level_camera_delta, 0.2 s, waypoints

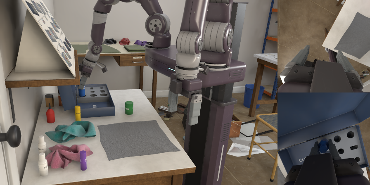R -295 480 1385, -35 94 -3, -9 0 100, 33. L 149 352 772, 0 100 0, -49 0 87, 94. Base. Camera 574, 1 35 94, 100 -3 0

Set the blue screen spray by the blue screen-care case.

R501500500500500500496 L500500500 B500500500
